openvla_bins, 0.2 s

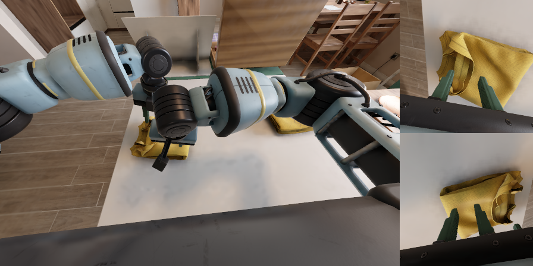R -83 31 429, -18 33 93, -98 -11 -16, 30. L -154 -45 468, -22 64 74, 98 13 18, 47. Base. Head -6 54. Camera 1243, 0 -58 -81

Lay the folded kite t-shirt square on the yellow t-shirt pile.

139 133 133 128 122 132 67 129 136 128 128 116 137 108 128 128 128 128 128
